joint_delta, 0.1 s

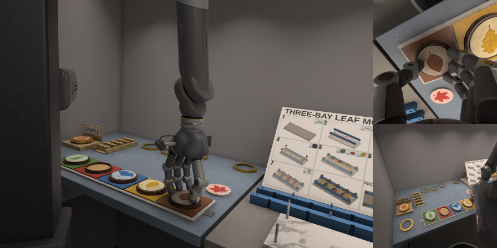R joints 100 45 10 127 -44 13 -70, 56 -394 45, 0 0 -100, 97 24 0, 50, tips 0 -35 175, 30 32 177, 0 39 178, -30 30 177. Torso joints 920. Base. Camera -583 -176 358, 94 -30 -19, -29 -95 7

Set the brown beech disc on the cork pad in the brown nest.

R497497498501500502501485t500499499i500505501m500498500r500506501 B500500500
